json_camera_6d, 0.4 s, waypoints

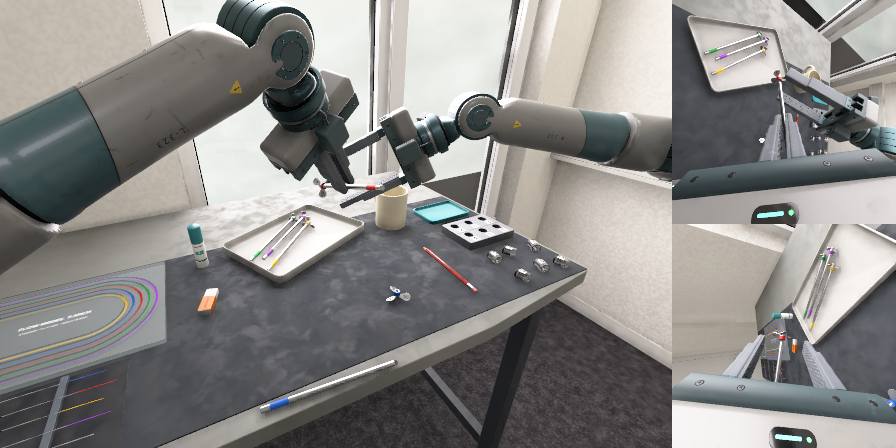R 0 -75 622, -88 40 26, 47 82 33, 71. L 10 -68 537, 29 39 87, 58 -80 16, 7. Camera 409, -3 -89 -46
{"right": {"position": [0.000, -0.075, 0.622], "rotation": [0.082, -0.408, 0.909, 0.472, 0.819, 0.326], "gripper": 0.071}, "left": {"position": [0.010, -0.068, 0.537], "rotation": [-0.762, -0.459, 0.457, 0.579, -0.799, 0.162], "gripper": 0.007}}

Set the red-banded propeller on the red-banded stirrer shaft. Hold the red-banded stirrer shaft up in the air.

{"right": {"position": [0.024, -0.096, 0.625], "rotation": [-0.175, -0.340, 0.924, 0.355, 0.853, 0.382], "gripper": 0.071}, "left": {"position": [0.000, -0.060, 0.528], "rotation": [-0.557, -0.655, 0.510, 0.727, -0.682, -0.082], "gripper": 0.000}}
